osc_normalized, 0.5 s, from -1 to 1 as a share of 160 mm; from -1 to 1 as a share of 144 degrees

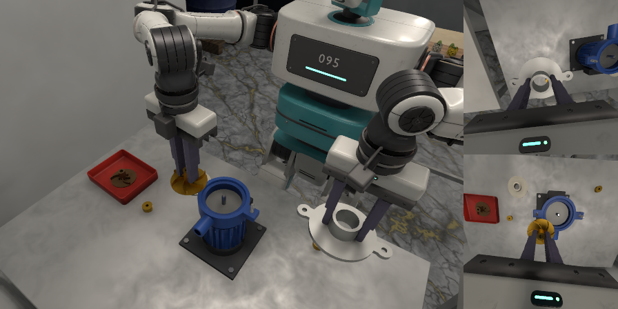R 505 -119 264, 0 0 -100, 5 100 0, 20. L 426 186 259, 0 0 -100, 5 -100 0, 51. Base. Camera 785 188 708, -59 -41 -69, -59 81 2

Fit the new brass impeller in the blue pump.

[-0.272, 0.330, -0.236, -0.002, 0.000, 0.030, 0.99, 0.000, 0.000, 0.000, 0.000, 0.000, 0.000, 0.37, 0.000, 0.000, 0.000]
